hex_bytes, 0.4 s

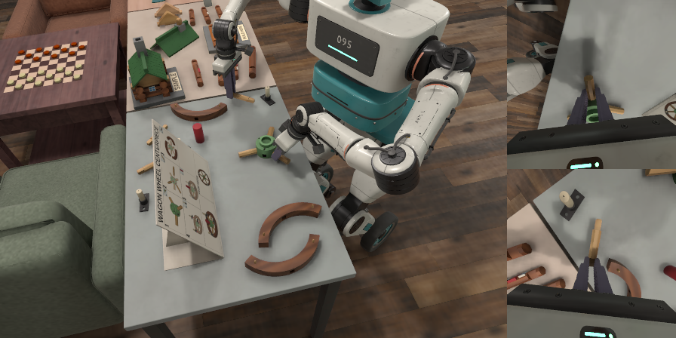R -126 868 1101, 0 100 0, -44 0 -90, 11. L 39 891 803, -31 91 28, -68 -1 -73, 19. Base. Camera 910, -4 77 64, 100 5 0

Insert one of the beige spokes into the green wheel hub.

A8CBA47A77F57FD803FFF8B89027B27798066F1FF2800800800
